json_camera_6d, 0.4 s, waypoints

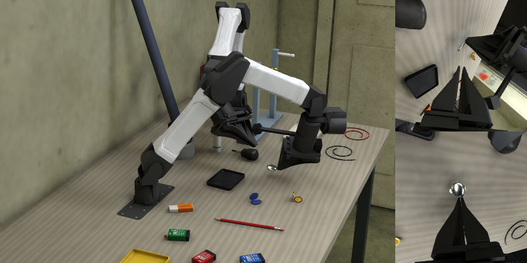R 232 98 1853, -11 72 68, 7 -68 73, 3. L 158 33 1869, 49 83 -28, 57 -55 -61, 6. Camera 1686, 0 -92 -39
{"right": {"position": [0.232, 0.098, 1.853], "rotation": [-0.991, -0.132, -0.024, 0.073, -0.681, 0.729], "gripper": 0.003}, "left": {"position": [0.158, 0.033, 1.869], "rotation": [0.656, -0.138, 0.742, 0.574, -0.548, -0.609], "gripper": 0.006}}

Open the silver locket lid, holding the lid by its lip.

{"right": {"position": [0.224, 0.083, 1.844], "rotation": [-0.818, -0.546, 0.182, 0.546, -0.636, 0.546], "gripper": 0.000}, "left": {"position": [0.155, 0.060, 1.841], "rotation": [0.823, -0.254, 0.508, 0.342, -0.494, -0.800], "gripper": 0.006}}
